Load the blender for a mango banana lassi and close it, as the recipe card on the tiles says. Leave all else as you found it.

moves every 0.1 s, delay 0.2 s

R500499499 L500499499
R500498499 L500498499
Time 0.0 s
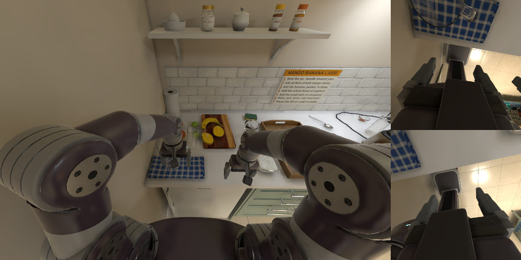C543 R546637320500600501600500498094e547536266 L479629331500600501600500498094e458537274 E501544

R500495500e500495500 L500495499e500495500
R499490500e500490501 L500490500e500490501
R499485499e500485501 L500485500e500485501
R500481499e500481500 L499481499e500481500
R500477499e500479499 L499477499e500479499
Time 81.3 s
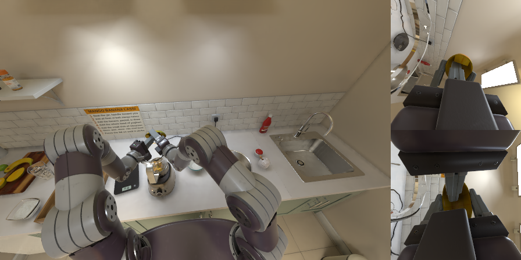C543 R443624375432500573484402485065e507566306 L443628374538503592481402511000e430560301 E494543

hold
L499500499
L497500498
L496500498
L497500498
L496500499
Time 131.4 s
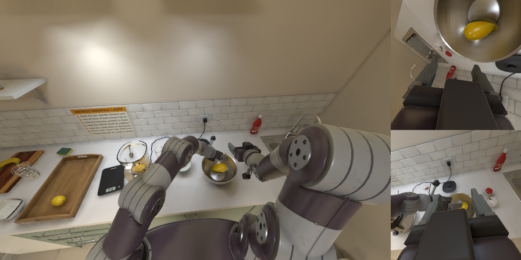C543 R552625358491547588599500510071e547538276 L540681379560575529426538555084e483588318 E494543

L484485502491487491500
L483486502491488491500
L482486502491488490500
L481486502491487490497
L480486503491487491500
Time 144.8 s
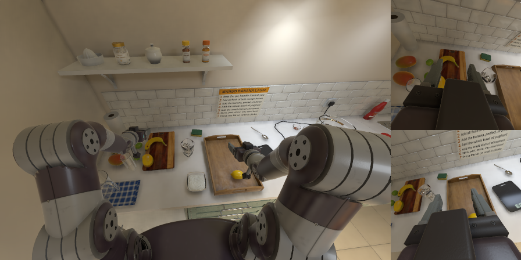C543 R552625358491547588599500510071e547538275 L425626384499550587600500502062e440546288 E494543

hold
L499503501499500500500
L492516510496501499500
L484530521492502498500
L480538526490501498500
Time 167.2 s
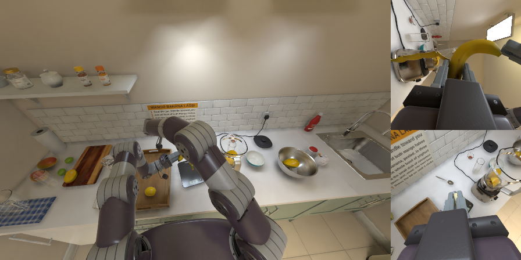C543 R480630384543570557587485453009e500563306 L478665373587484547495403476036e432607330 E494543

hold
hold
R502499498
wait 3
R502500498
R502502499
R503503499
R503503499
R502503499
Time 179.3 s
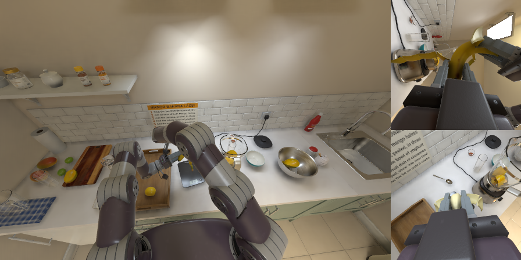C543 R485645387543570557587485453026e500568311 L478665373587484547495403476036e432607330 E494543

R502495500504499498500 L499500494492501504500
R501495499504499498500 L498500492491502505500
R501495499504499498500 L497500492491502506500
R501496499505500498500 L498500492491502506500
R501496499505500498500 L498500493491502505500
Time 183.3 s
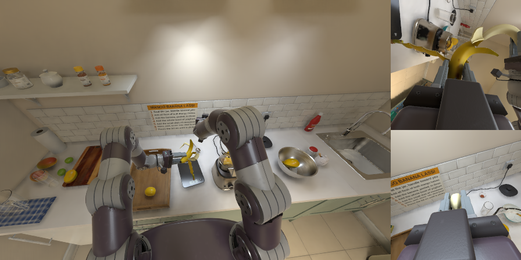C543 R518620407516537591599494485026e526552307 L485661363591525533520404519036e436581324 E494543

R519488492504491500500 L523489492500504500500
R518488492504491500500 L523488492500505500500
R518488491504492501500 L523486489500505499500
R518488491503492501500 L523484486500505499500
R518488490503491501500 L523483483500506500500
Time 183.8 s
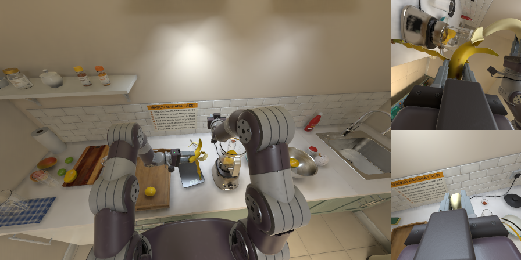C543 R528614403500530595600496501026e536547301 L497656361593525526521404517036e444576323 E494543

R518488490503491501500 L523482481500507500500
R518489489503492501500 L522481478500507499500
R518489489503492501500 L522481476501507499500
R518488488503491501500 L523484473501507500500
R518488487502490501500 L524488470500506500500
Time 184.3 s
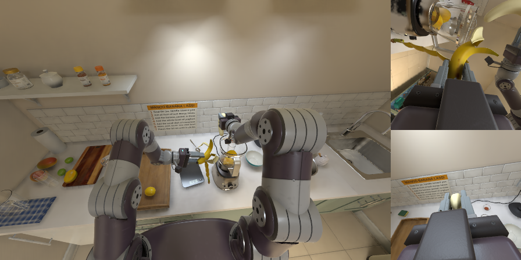C543 R539608398483525595598498518026e546544295 L511645350596525514523404514036e454566316 E494543

R519488486502490501500 L526490470500504500500
R520488485502490501500 L528490470500503500500
R521487484502490501500 L531491472500503500500
R522486484501489501500 L534492473499503501500
R524484482500487501500 L536493475499502502500
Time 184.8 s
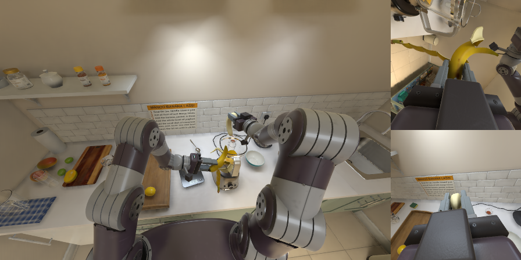C543 R551602390465521591593499536026e554542291 L527640335596526507525404512036e465560308 E494543

R524484481500487501500 L537495478499501505500
R516490487500492500500 L536499481497500509500
R505495495 L533502484496499514500
R498497499501499500500 L525504487497497516500
L517504490498495516500
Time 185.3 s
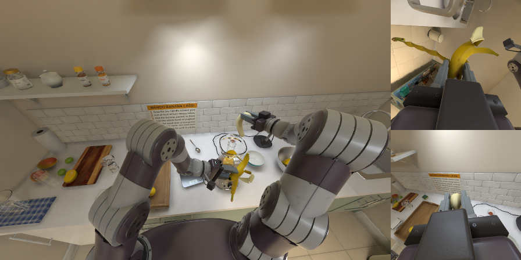C543 R560597383450522584586500551026e559542289 L545639325593537504536408516036e475555299 E494543

L508501495499496510500
L502498498
hold
L499499499500500500500
hold
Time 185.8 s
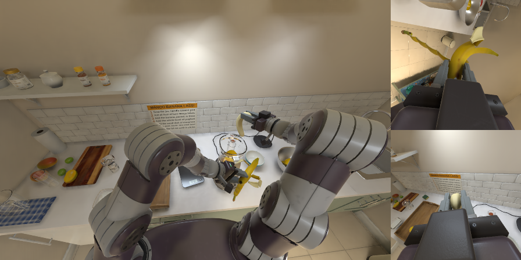C543 R560596384449521583585500552026e560542290 L553641322584554507551417521036e480550290 E494543

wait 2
R498498498
R496498498 L497499499
hold
R497499498 L498499498
hold
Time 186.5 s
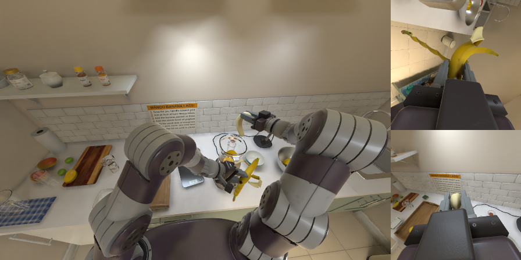C543 R560596384449521584585500552026e559542289 L552641322584554507552417521036e480550290 E494543

hold
hold
B500497500
B500491500
B500485500
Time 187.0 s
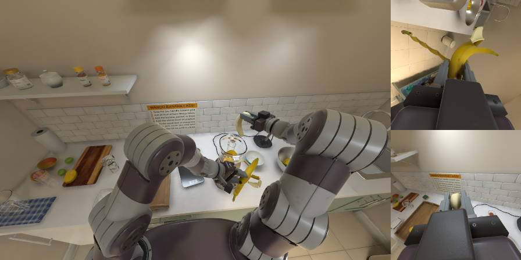C543 R559596383449521584585500552026e560542289 L552641322584554507552417521036e480550290 E494543

B500479500
L503500499 B499472499
B499466499
B499460499
B499455500
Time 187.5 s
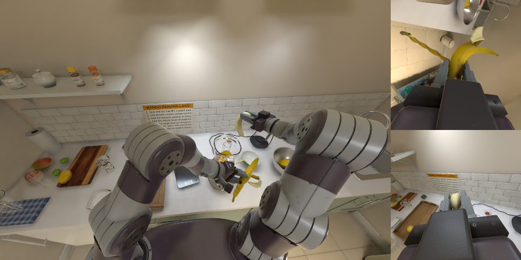C543 R560596383449521584586500552026e559542289 L553641322584554507551417521036e479550289 E494543

B499451500
B499447499
B499444499
B499440499
B499438499
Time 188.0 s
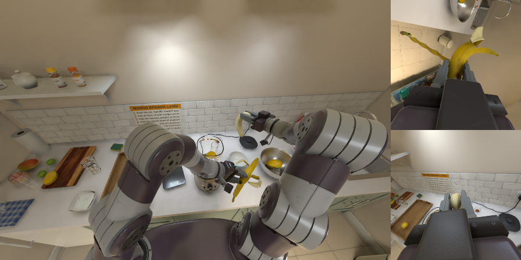C543 R560596383449521584585500552026e557542289 L553641322584554507552417521036e477550289 E494543

B499437499
B499436499
B499436499
B499436499
R498498498 B499437499
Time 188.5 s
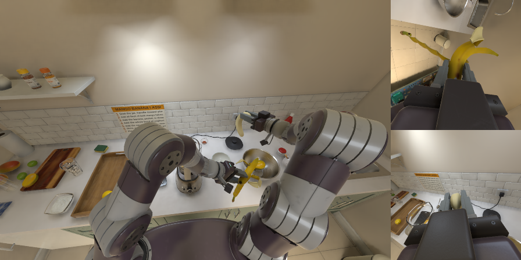C543 R559596383449521583585500552026e556542289 L552641322584554507552417521036e476550289 E494543

B499440499
B499442499
B499446499
B499450499
B499454499
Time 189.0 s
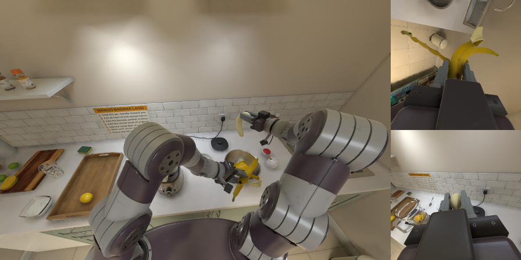C543 R559596383449521583585500552026e558542289 L552641322584554507552417521036e479550290 E494543

B500458500
B500463500
B499470499
B499476499
B500482500
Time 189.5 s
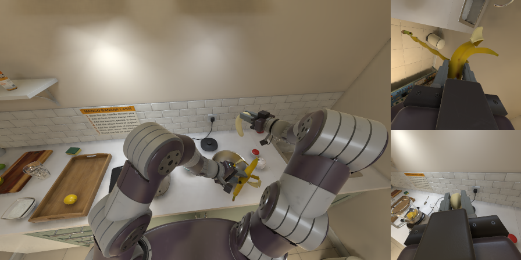C543 R559596383449521583585500552026e556542289 L552641322584554507552417521036e477550289 E494543

B500489500
hold
hold
hold
hold
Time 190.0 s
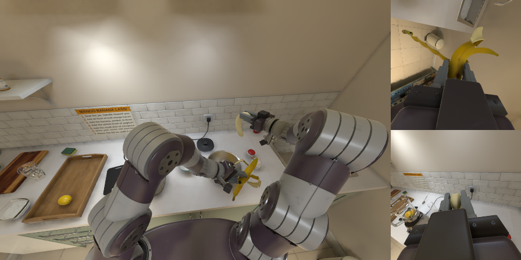C543 R559596383449521583585500552026e558542289 L552641322584554507552417521036e479550290 E494543

hold
hold
hold
hold
hold
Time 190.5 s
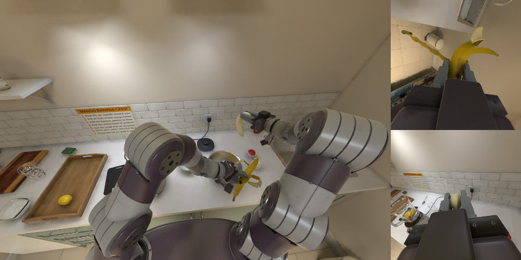C543 R560596383449521583585500552026e559542289 L552641322584554507552417521036e480550290 E494543

hold
E500501
E494514
E483536
E475553
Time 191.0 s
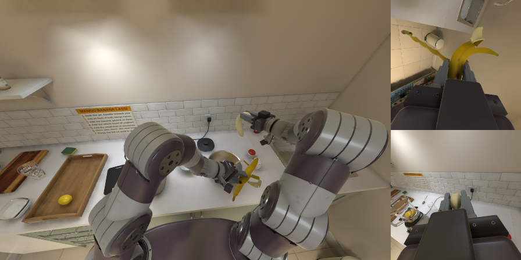C543 R559596383449521583585500552026e560542289 L552641322584554507552417521036e480550290 E494543

E476551
hold
hold
hold
hold
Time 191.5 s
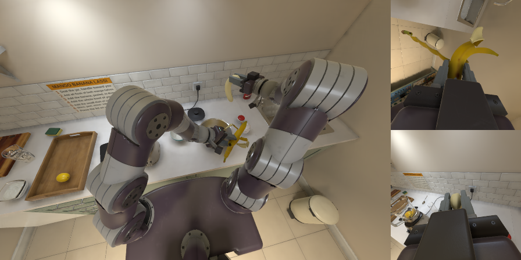C555 R543592392441521578580500561026e553538298 L542637330583554516549417526036e474546290 E488556

hold
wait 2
R502487499 L492495515
R505476499 L485491532
R506472500 L483491540
R506472501 L484492541
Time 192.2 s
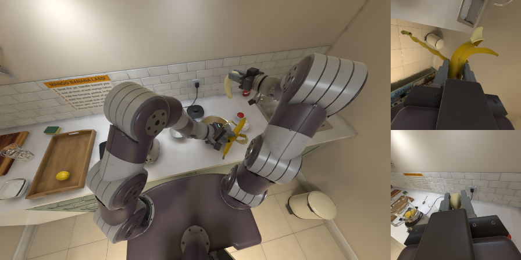C556 R543590392440521578579500561026e552537298 L541636333583554516549417526036e472546291 E488556

R506473501 L485493541
R506474500 L486495542
R503483498 L488498543
L488499544
L488502542
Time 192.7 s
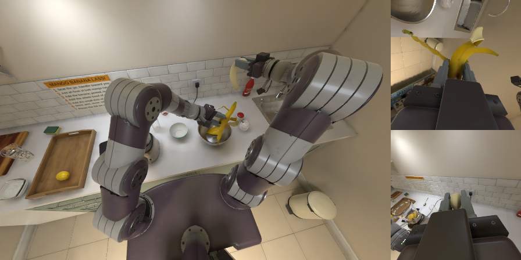C556 R547576393441522578579500561026e551535293 L533633355583554515549417526036e467551301 E488556

L489506539
L493515528
R499498498 L496526516
L498535506
L499539500
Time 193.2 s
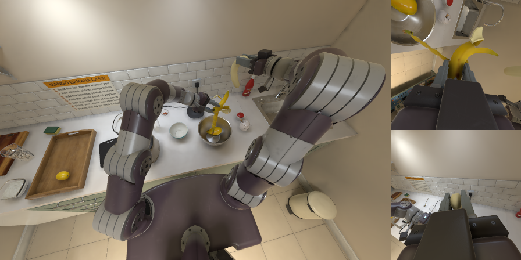C556 R547574393441521578579500561026e551535292 L527637377583554515550417526036e465564314 E488556

L500541498
L500542498
L500539499
L500536499
L501532500
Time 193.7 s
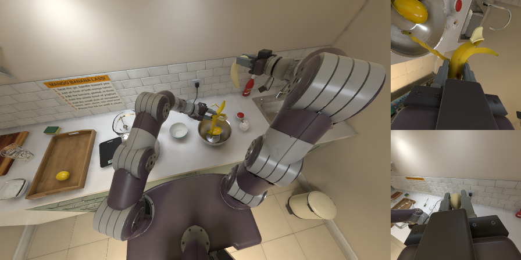C556 R547574393441521578579500561026e551535292 L527658379583554515549417526036e466578322 E488556

L502529501
L503527502
R499499498 L503527502
L503527502
L503527502
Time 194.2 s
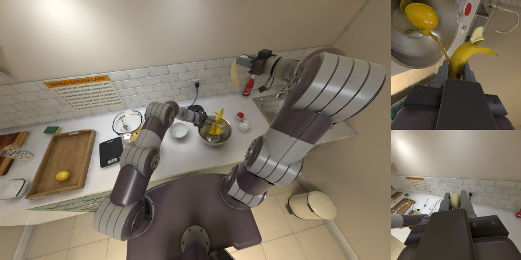C556 R547574393441521578579500561026e551535292 L528676381583554515549417526036e468593327 E488556

L502527502
L502524501
L501514500
L499511496
hold
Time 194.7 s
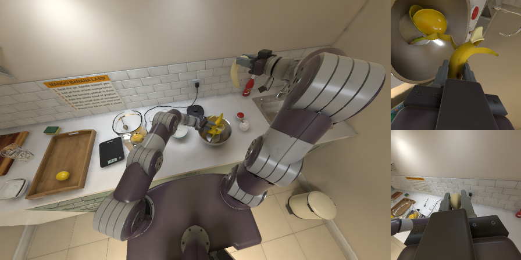C556 R547574393441521578579500561026e551535292 L530690384584552516548416526036e469608328 E488556

hold
hold
hold
R499498500
R499498500
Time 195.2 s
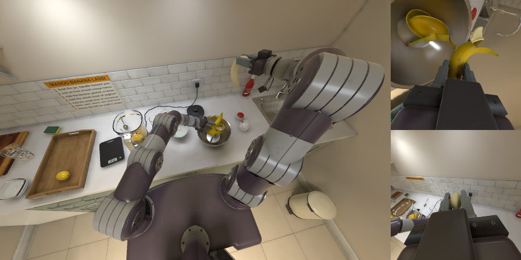C556 R547575393441521578579500561026e551535293 L530690385584551517546415525036e469610329 E488556

hold
hold
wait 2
L499505495500500502500
L499501496500500501500
L499498498
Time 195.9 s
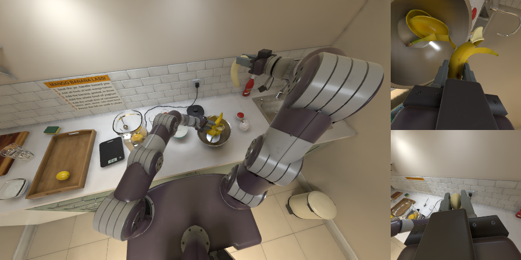C556 R548574393441521578579500561026e552535294 L530690385584551517547415525036e469610329 E488556

L499497498500500501540
L499497498500500500540
L500497498500500500532
hold
L498497498
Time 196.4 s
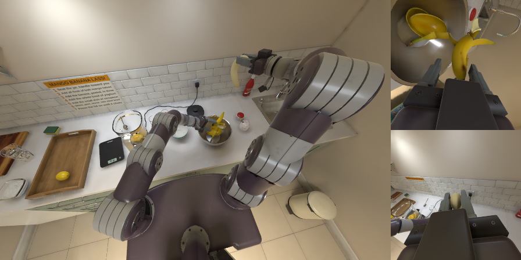C556 R547574393441521578579500561026e551535292 L530689384584551517546415526076e468608328 E488556

L491492497
L484487495
L481485494
L480484495
L479481495
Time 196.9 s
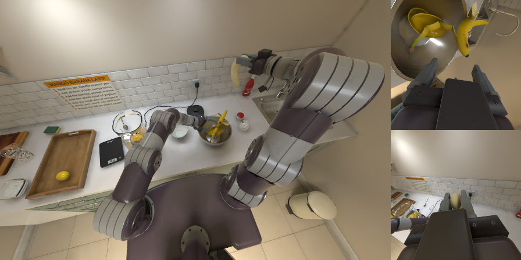C556 R547574393441521578579500561026e551535293 L525685383584551517546415526085e465602328 E488556

L479479494
L478476494
L479475494
L486483495
L494493497
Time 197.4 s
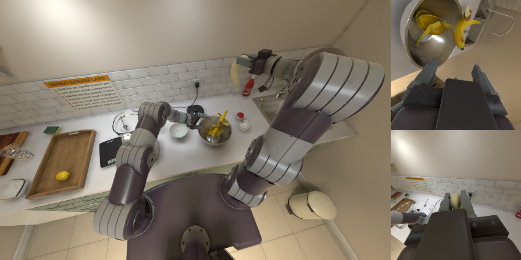C556 R548574393441521578579500561026e551535293 L515676381584551518546415526085e460592328 E488556

hold
hold
hold
hold
L499499498
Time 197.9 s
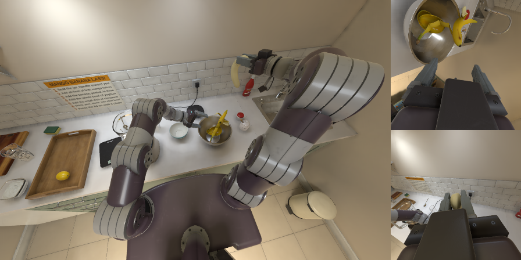C556 R548574393441521578579500561026e551535293 L512671380584551517546415526085e458587327 E488556

L502500499499498498497
L508504500495492494500
L512506501492487492497
L514507501492485491500
L514507500492485491497
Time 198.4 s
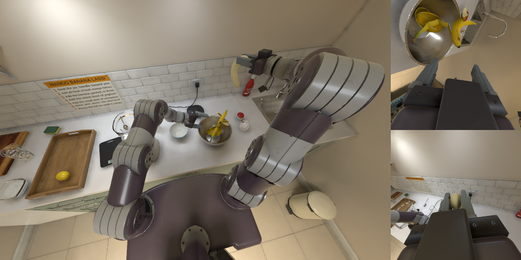C556 R548574393441521578579500561026e552535293 L515673381585548521539414534079e459589327 E488556

L513507500492485491500
L512508500492485491497
L512507500492485491500
L512507500492485491497
L512507500492485491500
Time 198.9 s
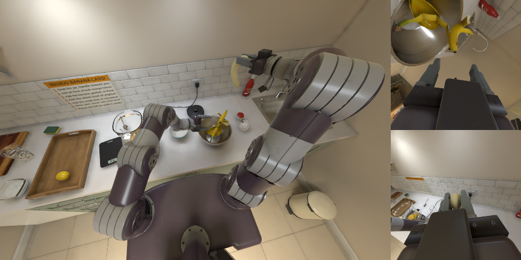C556 R548574393441521578579500561026e551535293 L523678382584537540510418556073e466595327 E488556

L511508499492484492497
L511507499492484492500
L511506499492485491497
L510507498493485491500
L510507498493484491497
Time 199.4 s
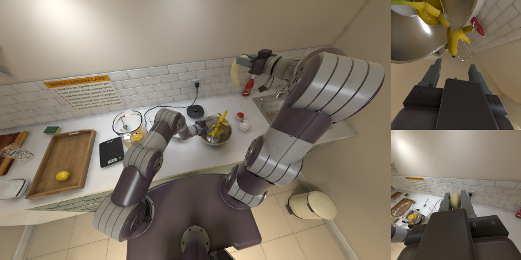C556 R547574393441521578579500561026e551535293 L529682383576532556482427566064e474599325 E488556

L510507498492484491500
L510507498492485492500
L509507497493485492500
L508506497493484491500
L508506498493484491500
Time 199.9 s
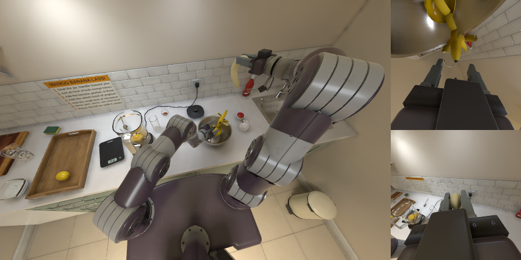C556 R547574393441521578579500561026e551535293 L534686383563530571452443567061e485603320 E488556

L507505500493484491500
L506505502493484491500
L506505505493485491500
L506506508492485491500
L504505508493488492500
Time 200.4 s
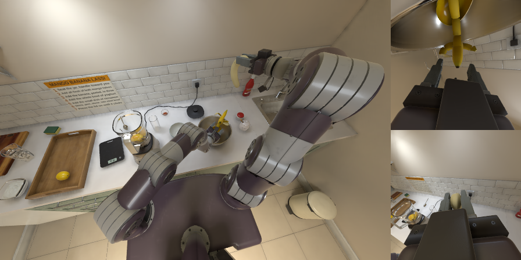C556 R547574393441521578579500561026e551535293 L539690385544532584424464553061e496609313 E488556

L502501503
L500499500
hold
hold
hold
